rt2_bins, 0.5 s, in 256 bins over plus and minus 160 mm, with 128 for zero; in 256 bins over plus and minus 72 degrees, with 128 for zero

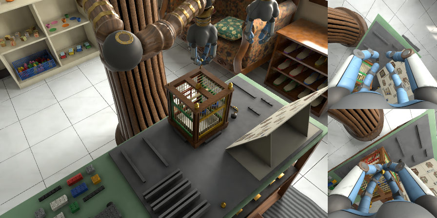R 390 92 307, 0 0 -100, 96 26 0, 8, tips 0 -12 177, 13 0 177, -1 15 177, -14 1 177. L 459 363 341, 0 0 -100, 9 100 0, 36, tips 0 28 179, 28 0 179, 0 -28 179, -28 1 178. Base. Camera 1054 -528 973, -58 35 -73, 58 81 -7

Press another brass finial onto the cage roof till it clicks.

0 127 127 110 129 127 128 255 128 128 128 128 128 128 128 128 128 128 128 128 128 128 128 128 128 128 208 128 128 128 128 128 128 128 128 128 128 128 128 128 128 128
